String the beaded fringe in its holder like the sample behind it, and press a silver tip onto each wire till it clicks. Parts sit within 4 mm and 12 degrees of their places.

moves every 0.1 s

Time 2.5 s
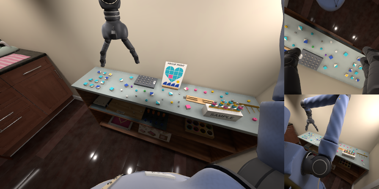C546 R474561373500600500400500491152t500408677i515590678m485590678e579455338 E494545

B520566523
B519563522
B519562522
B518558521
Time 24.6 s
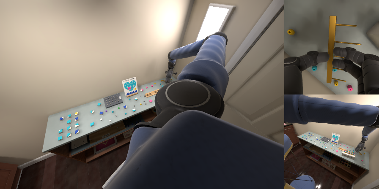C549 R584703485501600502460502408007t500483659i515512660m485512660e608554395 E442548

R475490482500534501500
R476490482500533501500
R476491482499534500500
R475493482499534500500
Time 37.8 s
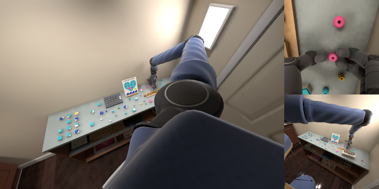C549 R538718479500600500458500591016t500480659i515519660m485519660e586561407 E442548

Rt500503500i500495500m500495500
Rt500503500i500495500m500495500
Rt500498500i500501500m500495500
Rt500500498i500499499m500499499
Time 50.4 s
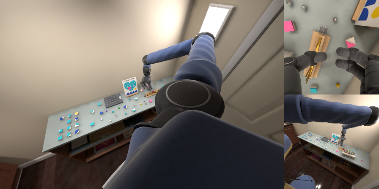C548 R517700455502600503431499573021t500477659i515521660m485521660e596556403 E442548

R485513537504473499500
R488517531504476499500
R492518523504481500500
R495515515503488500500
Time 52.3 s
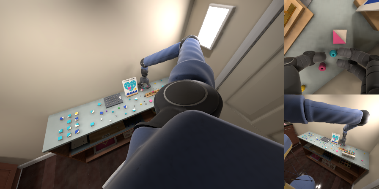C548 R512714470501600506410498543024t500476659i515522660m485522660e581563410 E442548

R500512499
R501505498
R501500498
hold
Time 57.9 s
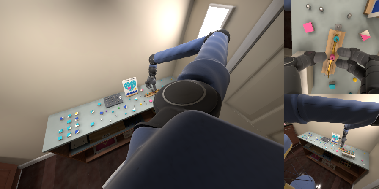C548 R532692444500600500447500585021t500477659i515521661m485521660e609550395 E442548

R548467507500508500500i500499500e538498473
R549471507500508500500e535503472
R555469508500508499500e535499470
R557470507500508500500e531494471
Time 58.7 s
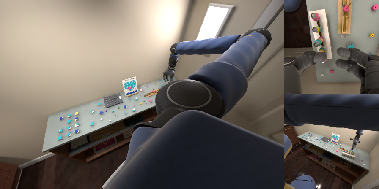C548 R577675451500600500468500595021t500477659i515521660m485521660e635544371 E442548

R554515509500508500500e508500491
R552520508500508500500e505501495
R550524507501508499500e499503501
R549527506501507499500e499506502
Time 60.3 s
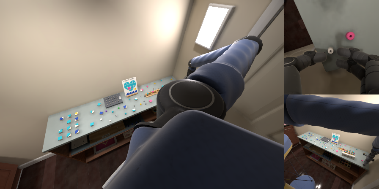C548 R631710459500600500495500600021t500477659i515520660m485521660e634552372 E442548

hold
R499499499
hold
R498500499
hold
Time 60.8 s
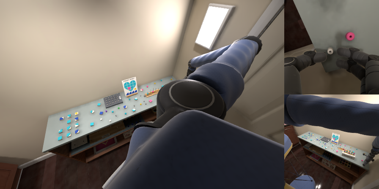C548 R631711459500600500495500600021t500477659i515520660m485521660e633552372 E442548

hold
hold
R499506494
R499515491
R498516494e490512511
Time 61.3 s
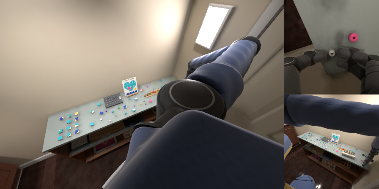C548 R631713458500600500495500600021t500477659i515520660m485521660e633554373 E442548

R499512498e490512510
R500506499
hold
Ri500501500
R499499498
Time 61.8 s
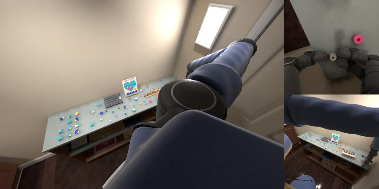C548 R631718457500600500495500600021t500477659i515520660m485521660e632556374 E442548

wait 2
Rt500505500i500495500m500495500
hold
Ri500495500m500495500
Rt500503500i500495500m500495500
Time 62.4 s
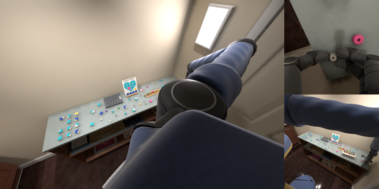C548 R631718457500600500495500600012t500482659i515516660m485516660e632556374 E442548

Rt500503500i500495500m500495500
Rt500503500i500495500m500495500
Rt500504500i500495500m500495500
Rt500499500i500499500m500499500
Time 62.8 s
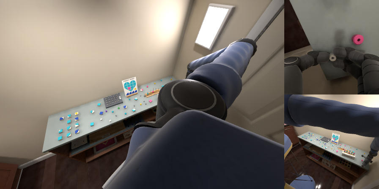C548 R630718457500600500495500600004t500485659i515511660m485511660e632556374 E442548

Rt500501499i500499499m500500499
Rm500500499
Rt500503499i500498499m500499499
hold
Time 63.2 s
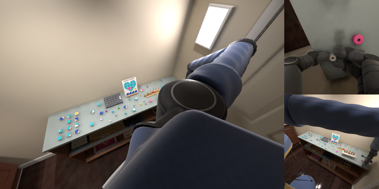C548 R630718457500600500495500600004t500485658i515511660m485511660e632556374 E442548

hold
hold
hold
R500498498
hold
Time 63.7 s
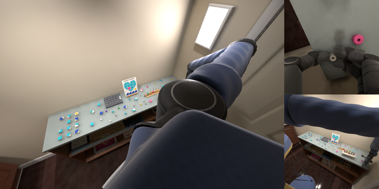C548 R631718457500600500495500600004t500485658i515511660m485511660e632556374 E442548

hold
R499498498
hold
R499497498
R497488498
R493477497
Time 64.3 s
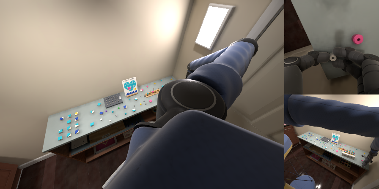C548 R630716457500600500495500600004t500485658i515511660m485511660e633555373 E442548

R481468495499498500500
R469462494499496500500
R457461494500495500500e503491495
R451463493500495500500e502495497
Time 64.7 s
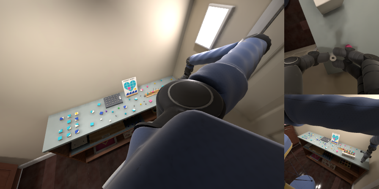C548 R621703456500600500491500600004t500485658i515511660m485511660e637549367 E442548

R448463493499495500500e498496502
R449465493499495500500
R447467494499495501500
R445469493499494501500
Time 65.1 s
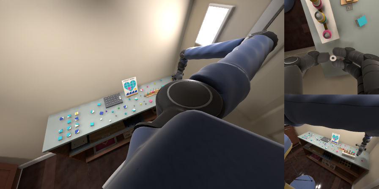C548 R596685453500600501482499598004t500485658i515511660m485511660e639545366 E442548

R443473492499494500500e489502514
R441479492499494500500e484506519
R441490492499494500500e479506524
R440500492499493500500e475506528
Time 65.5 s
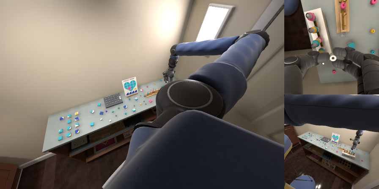C548 R571677450500600500473500596004t500485658i515511660m485511660e634546372 E442548

R441510492500493500500e471508530
R442519492500494501500e468508531
R445523492500495501500e465510531
R449523492500494500500
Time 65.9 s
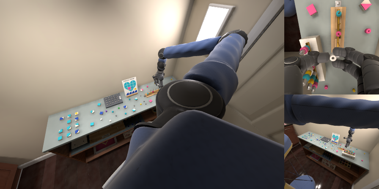C548 R546685448500600500464500593004t500485658i515511660m485511660e621550385 E442548

R457521492500495500500
R467519493500496501500
R478515495
R488510497
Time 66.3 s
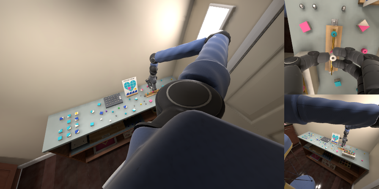C548 R531694446500600500459500591004t500485658i515511660m485511660e610552394 E442548

R495505498
R499500498500499500500
hold
R500498499
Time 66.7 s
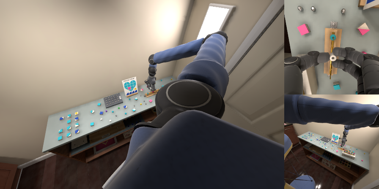C548 R529696445500600500458500591004t500485658i515511660m485511660e608553395 E442548

hold
hold
R501498499
hold
R501498499
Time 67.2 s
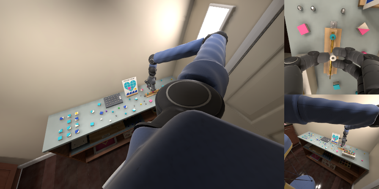C548 R530696446500600500458500591004t500485658i515511660m485511660e608553395 E442548

hold
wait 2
R501504498
R501511497
R500516498
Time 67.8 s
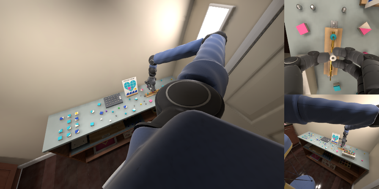C548 R530698445500600499458501591004t500485658i515511660m485511660e607553396 E442548

R500519499
R500522498
R501522498
R500518499
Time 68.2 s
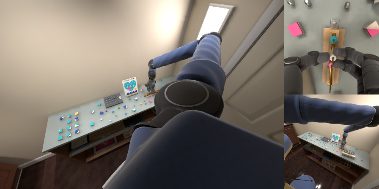C548 R530708445500600499458501591004t500485658i515511660m485511660e602555399 E442548

R501513498
hold
R501500498
hold
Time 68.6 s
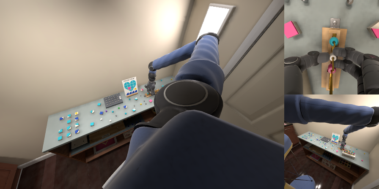C548 R530712445500600499458501591004t500485658i515511660m485511660e601556400 E442548

hold
R500498499t500501500m500499500
R500497499i500499500
Rt500499500i500501500m500501500
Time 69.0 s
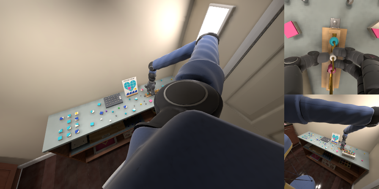C548 R530712445500600500458501591004t500485659i515511660m485511660e601556400 E442548

R500495499t500498500i500502500m500502500
R501488499t500496500i500504500m500504500
R502479499t500495500i500505500m500505500
R506466501t500492500i500511500m500510500
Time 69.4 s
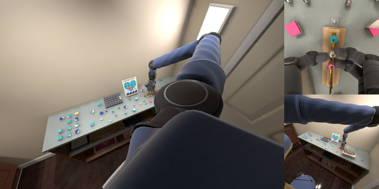C549 R530708445500600500458500591011t500481659i515515660m485515660e604555398 E442548

R512457506i500509500
R526461514i500506500
R539469521
R547478525
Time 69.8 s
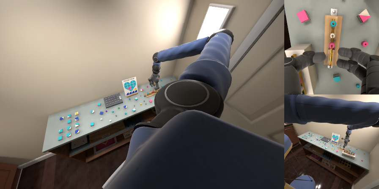C548 R541692452500600500458500591026t500475659i515523660m485523660e614550392 E442548

R549484526
R551487525
R553490523
R555496518e515508489
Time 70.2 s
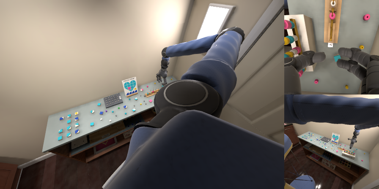C548 R563687463500600499458501591026t500475659i515524660m485523660e620546386 E442548

R556501515
R560508513
R558514507
R554519503
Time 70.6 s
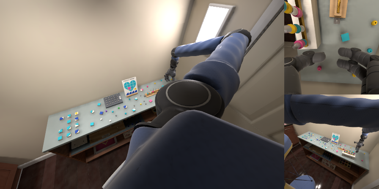C548 R587691468500600499458501591026t500475659i515524660m485523660e625548381 E442548

R552522502
R550523500e498506503
R547523499
R538522499
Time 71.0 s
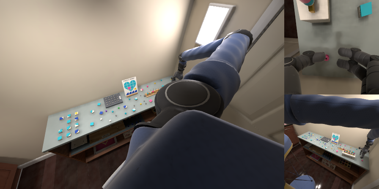C548 R609701469500600499458501591026t500475659i515524660m485523660e625548381 E442548

R530520499
R518516499
R510511498
R504505498
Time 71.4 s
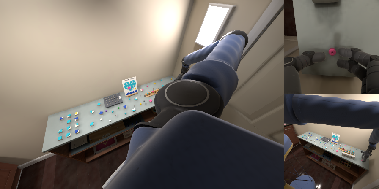C548 R618709469500600499457501591026t500475659i515524660m485523660e623550383 E442548

R501500498
hold
hold
hold
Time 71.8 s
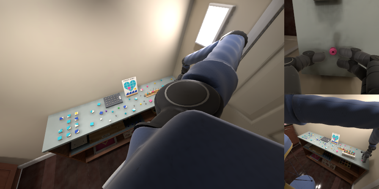C548 R619710469500600500458500591026t500475659i515524660m485523660e623550383 E442548

hold
hold
R498498498
hold
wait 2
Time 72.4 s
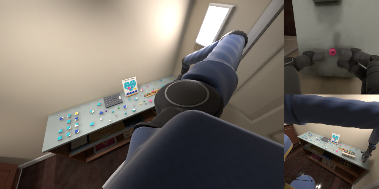C548 R619710469500600500458500591026t500475659i515524660m485523660e623550383 E442548

R500507498
R501516498
R500516499e479507518
R500511500e480505516
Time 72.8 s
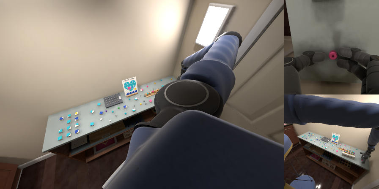C548 R619717469500600499458501591026t500475659i515524660m485523660e619552386 E442548

R500505498e486504512
hold
hold
hold
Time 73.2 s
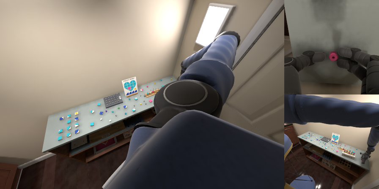C548 R619717469500600500458500591026t500475659i515524660m485523660e618551388 E442548

Rt500506500i500495500m500496500
Rm500495500
Rt500506500i500495500m500495500
Ri500495500m500495500
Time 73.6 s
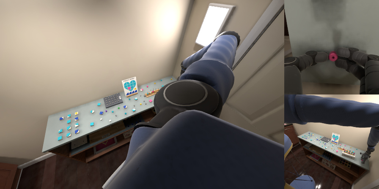C548 R619718469500600500458500591015t500481659i515519660m485518660e618551388 E442548

Rt500503500i500495500m500495500
Rt500503500i500495500m500495500
Rt500499500i500498500m500495500
Rt500500499i500499499m500499499
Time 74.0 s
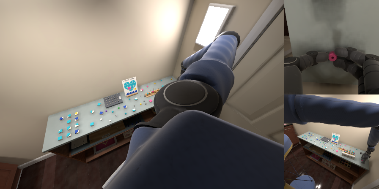C548 R619717469500600500458500591011t500481659i515515661m485514661e618551388 E442548

Rt500502498i500498499m500499499
Rt500502498i500499499m500500499
Rt500503499i500498499
Rm500499499
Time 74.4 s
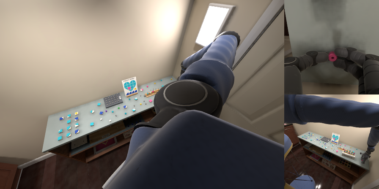C548 R619718469500600500458500591010t500482658i515515660m485515660e618551388 E442548

hold
hold
R498488498
R494477497
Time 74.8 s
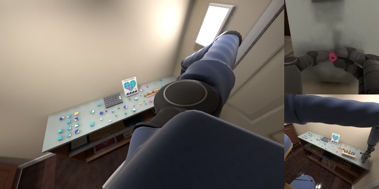C549 R619714468500600500458500591010t500483658i515515660m485515660e619551386 E442548

R483467493
R471460489m500498499
R461458487i500497499
R456460486e508495492
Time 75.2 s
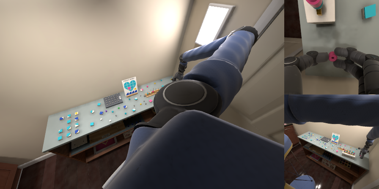C548 R608700465500600501458500591010t500483658i515515660m485515660e627544379 E442548

R453462486e506499494
R451463486
R448468484
R445473483
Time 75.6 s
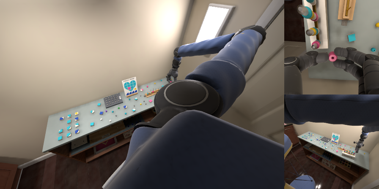C548 R584683459501600501458500591010t500482659i515515660m485515660e631542375 E442548

R443479483
R441487483e486508515
R442500483e483512518
R443512483
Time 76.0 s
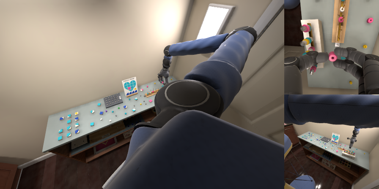C548 R559680452501600500458500591010t500482659i515515660m485515660e627544380 E442548

R445519483
R446521483
R447521483
R449520483
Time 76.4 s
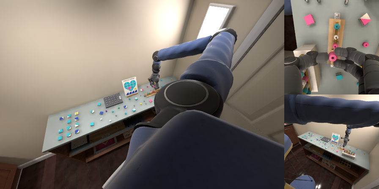C548 R535690446501600500458501591010t500482659i515515660m485515660e615549391 E442548

R458519486
R467518489
R479515492
R487511494
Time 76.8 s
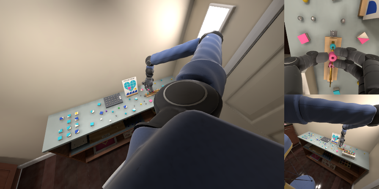C548 R522698442501600499458501591010t500482659i515515660m485515660e604553398 E442548

R494504497
R499500498
hold
hold
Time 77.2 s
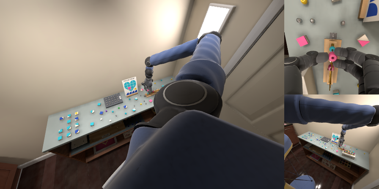C548 R521699442500600500458501591010t500482659i515515660m485515660e602554399 E442548

hold
hold
R501498499
R501497499
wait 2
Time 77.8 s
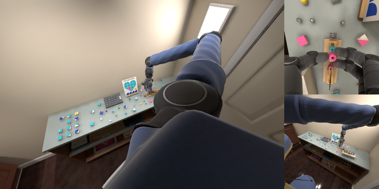C548 R522699442500600500458500591010t500482659i515515660m485515660e603554399 E442548

hold
R500503499
R500509499
R500513499
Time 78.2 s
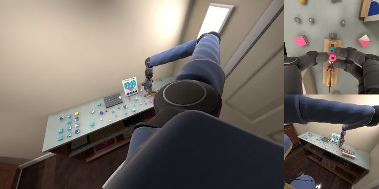C548 R521702442500600499458501591010t500482659i515515660m485515660e602554400 E442548

R500515498
R501513498
R501509498
R501504498
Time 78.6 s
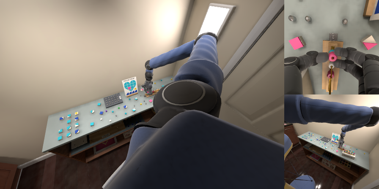C548 R522708442500600499458501591010t500482659i515515660m485515660e599556401 E442548

hold
hold
hold
R500498499t500501500i500498499
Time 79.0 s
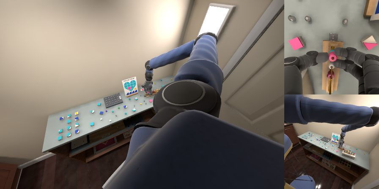C548 R522708442500600500458501591010t500482659i515515660m485515660e599556401 E442548

R500497499t500501500i500499500m500499500
Rt500499500i500501500m500501500
R500495498t500497500i500503500m500503500
R497489495t500496500i500504500m500504500
